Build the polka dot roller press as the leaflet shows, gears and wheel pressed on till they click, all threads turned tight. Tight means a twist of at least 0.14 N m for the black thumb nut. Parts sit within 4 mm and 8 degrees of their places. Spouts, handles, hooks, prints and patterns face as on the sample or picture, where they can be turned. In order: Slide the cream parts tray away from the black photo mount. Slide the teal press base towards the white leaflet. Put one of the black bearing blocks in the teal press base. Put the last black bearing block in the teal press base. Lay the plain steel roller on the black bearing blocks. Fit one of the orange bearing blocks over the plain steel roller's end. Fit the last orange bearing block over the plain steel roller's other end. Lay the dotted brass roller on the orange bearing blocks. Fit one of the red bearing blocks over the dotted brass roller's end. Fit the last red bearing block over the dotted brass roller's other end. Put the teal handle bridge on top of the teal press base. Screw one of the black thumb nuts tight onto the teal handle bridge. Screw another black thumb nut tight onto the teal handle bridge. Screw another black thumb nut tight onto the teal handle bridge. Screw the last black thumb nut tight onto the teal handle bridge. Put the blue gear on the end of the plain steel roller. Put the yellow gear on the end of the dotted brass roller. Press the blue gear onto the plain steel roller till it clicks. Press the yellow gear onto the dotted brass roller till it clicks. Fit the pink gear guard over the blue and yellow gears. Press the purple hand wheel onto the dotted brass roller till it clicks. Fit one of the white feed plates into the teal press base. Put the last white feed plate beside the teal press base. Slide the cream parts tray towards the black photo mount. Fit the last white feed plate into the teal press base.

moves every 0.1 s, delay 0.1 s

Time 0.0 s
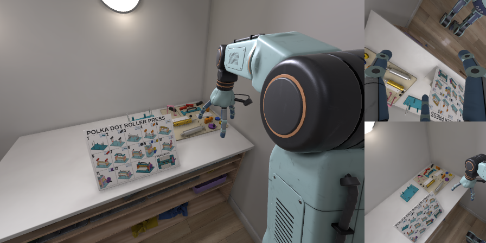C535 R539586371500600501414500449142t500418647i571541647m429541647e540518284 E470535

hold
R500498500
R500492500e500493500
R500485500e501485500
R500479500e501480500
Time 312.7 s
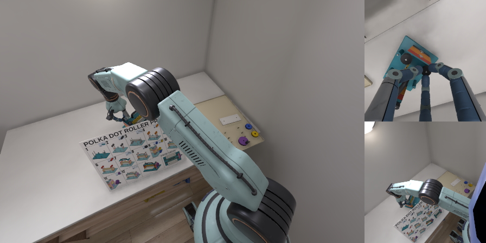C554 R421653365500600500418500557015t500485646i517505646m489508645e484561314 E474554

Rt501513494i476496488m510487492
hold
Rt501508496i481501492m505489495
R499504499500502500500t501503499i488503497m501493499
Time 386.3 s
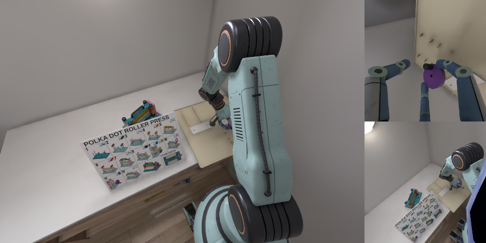C554 R563657361553580472514524596062t500457646i532516649m467517648e536538326 E474554

R455494527523543506500
R454495527520543506500
R452496529516545507500
R451497530514546509500
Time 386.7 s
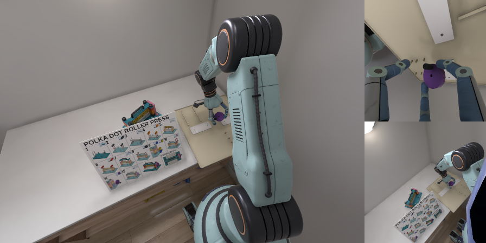C554 R544655371530591472565502576062t500457646i532516649m467517648e534539327 E474554

R449498530510547510500
R449498529506547511500
R448500530503548512500
R448502530499548512500
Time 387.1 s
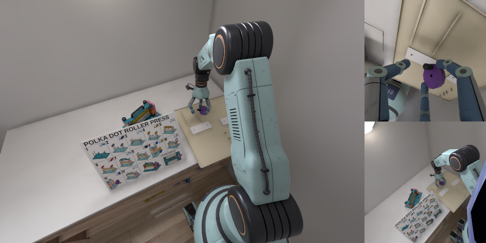C554 R521654384496597475599508515062t500457646i532516649m467517648e534544331 E474554

R448503529494547513500
R447504529491546514500
R447506528487545515500
R449507526484543515500
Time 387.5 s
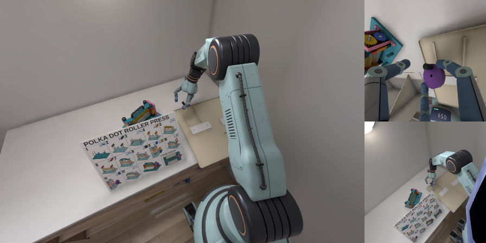C554 R496655397462590480581523446062t500457646i532516649m467517648e532555337 E474554

R451509525480542516500
R453511522477540516500
R457514518473538516500
R461516513472535516500
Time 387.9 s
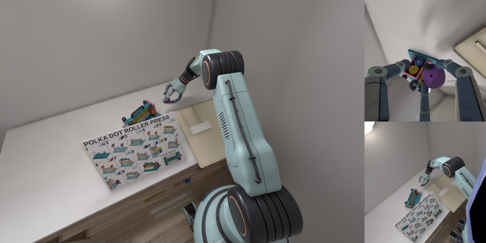C554 R471658408429570488522505402061t500457646i532516649m467517648e530569343 E474554

R469517508474529514500
R478516503477523511500
R487512500484515507500
R494509499491508504500
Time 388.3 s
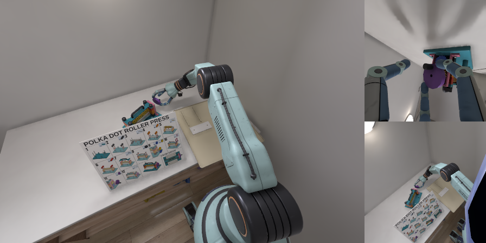C554 R461663411417555494491474404061t500457646i532516649m467517648e528579345 E474554

R498504499496504502500
R500502499
hold
hold
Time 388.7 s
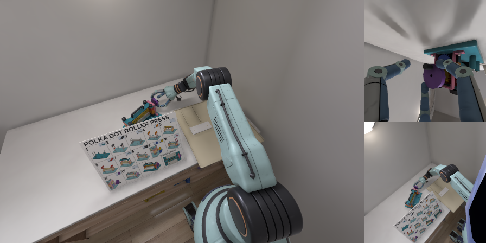C554 R460665411415552495486469406061t500457646i532516649m467517648e528580346 E474554

hold
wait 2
R500501499499500500500
R500501498498500500500
R500501497498500500500
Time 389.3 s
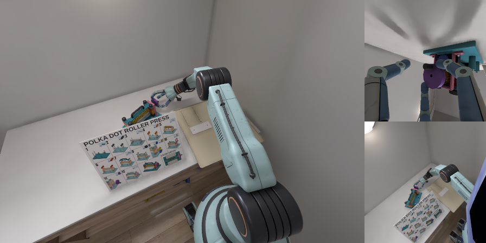C554 R460665410415552494486467407061t500457646i532516649m467517648e528580346 E474554

R499501496
R498501496499500500500
R497500495
R496500494
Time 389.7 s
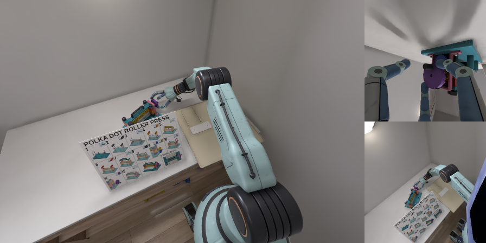C554 R459666408415552494486466407061t500457646i532516649m467517648e527579345 E474554

R496500494
R495500494
R495500494
R496500495
